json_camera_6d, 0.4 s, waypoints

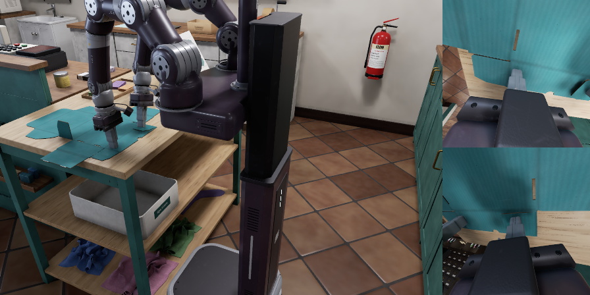R -323 -95 1368, -6 98 18, 39 -14 91, 0. L -392 -11 1230, 5 89 45, 40 -44 80, 0. Base. Camera 602, 0 -87 -49
{"right": {"position": [-0.323, -0.095, 1.368], "rotation": [-0.917, -0.124, 0.379, 0.395, -0.143, 0.908], "gripper": 0.000}, "left": {"position": [-0.392, -0.011, 1.230], "rotation": [-0.914, -0.140, 0.382, 0.403, -0.435, 0.805], "gripper": 0.000}, "base": [0.000, 0.000, 0.000]}

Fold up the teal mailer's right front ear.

{"right": {"position": [-0.326, -0.099, 1.358], "rotation": [-0.916, -0.115, 0.385, 0.399, -0.145, 0.905], "gripper": 0.005}, "left": {"position": [-0.392, -0.006, 1.233], "rotation": [-0.912, -0.129, 0.390, 0.405, -0.435, 0.804], "gripper": 0.000}, "base": [0.000, 0.000, 0.000]}
